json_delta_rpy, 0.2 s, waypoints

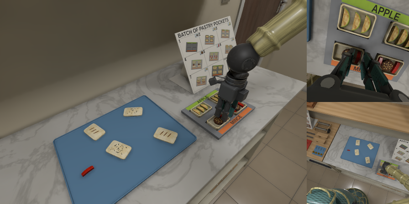R 555 -295 43, 0 1 -100, 4 -100 0, 27. Base. Camera 333 174 499, 64 -41 -65, -57 -82 -6

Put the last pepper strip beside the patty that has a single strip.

{"arm": {"position": {"x": -0.1, "y": 0.5, "z": 7.7}}, "base": {"forward": 0.1, "left": 0.1, "turn_left": 0.0}}
